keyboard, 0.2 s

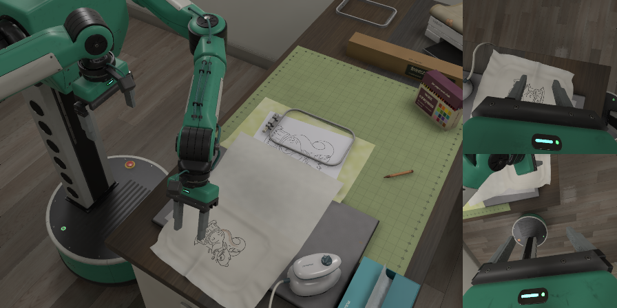R -255 679 710, 0 100 0, -54 0 -84, 110. L -95 903 574, -10 89 -45, -85 16 50, 55. Camera 1015, 0 75 67, 100 0 0

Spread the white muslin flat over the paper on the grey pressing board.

L> a7 r31 w26 i3 l1
